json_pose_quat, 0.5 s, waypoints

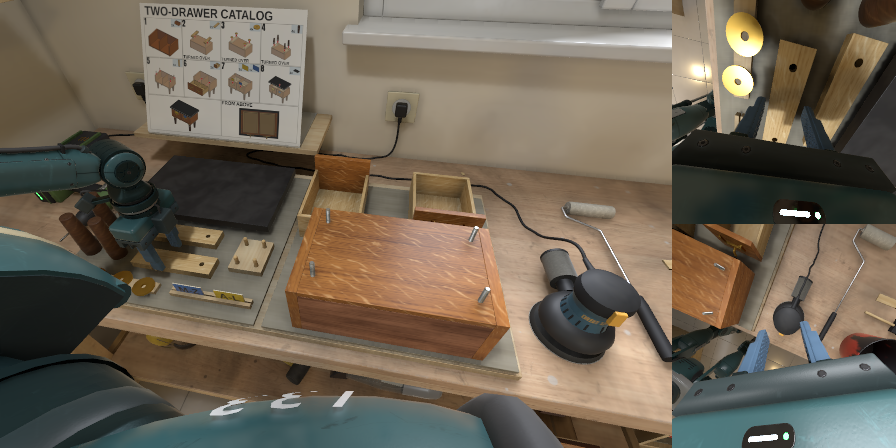R 534 -226 311, 18 24 -95, 79 -61 -1, 44. L 312 513 63, -1 1 -100, 96 27 -1, 51. Base. Head 26 45. Camera 102 36 543, 63 31 -71, 44 -90 0
{"right": {"position": [0.534, -0.226, 0.311], "rotation": [0.069, -0.888, -0.434, -0.134], "gripper": 0.044}, "left": {"position": [0.312, 0.513, 0.063], "rotation": [0.008, -0.606, -0.796, -0.001], "gripper": 0.051}, "base": [0.000, 0.000, 0.000], "head": [0.455, 0.786]}

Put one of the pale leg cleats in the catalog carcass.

{"right": {"position": [0.534, -0.225, 0.312], "rotation": [0.067, -0.887, -0.436, -0.136]}, "left": {"position": [0.312, 0.513, 0.043], "rotation": [0.008, -0.606, -0.795, -0.001]}}
